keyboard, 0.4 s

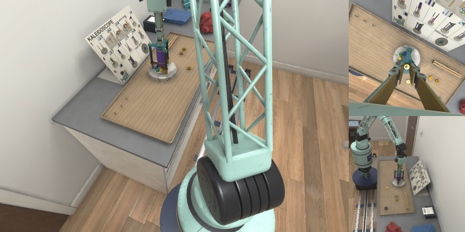R -75 497 846, 0 100 0, 4 0 100, 20. Base. Camera 718, 0 82 57, 100 0 0

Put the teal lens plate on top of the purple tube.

> f1 z15
